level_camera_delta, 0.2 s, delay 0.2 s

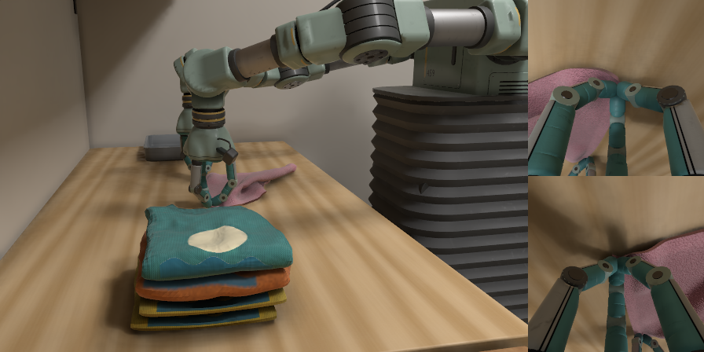R -156 271 1123, 1 99 -10, 85 -7 -52, 0, tips 0 -5 148, 5 4 147, -5 4 149. L -104 275 904, -2 99 11, -51 8 -86, 1, tips 0 8 143, 7 -2 143, -9 -3 143. Base. Camera 289, 0 24 97, 100 0 0

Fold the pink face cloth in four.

R501493499500500500501t500495499i503500499m498501497 L501495501500500500515t500482488i477512481m525513480 B500500500
